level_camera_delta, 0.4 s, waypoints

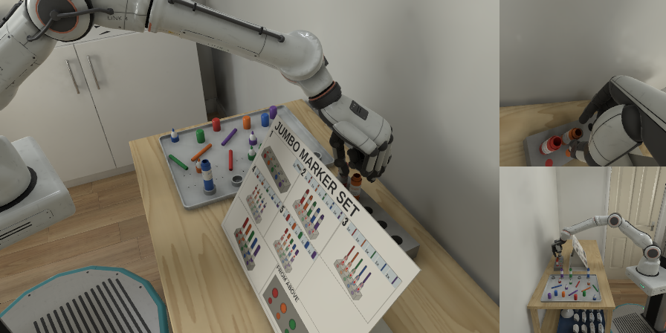R 204 594 681, -1 100 -1, 92 0 -38, 20, tips 21 38 176, 21 96 178, 9 61 104, -14 57 94, -30 55 84. Base. Camera 715, -4 64 77, 100 6 0

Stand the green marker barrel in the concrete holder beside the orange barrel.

R451381533500495500499t501499500i500499499m500501501r500500500l500500500
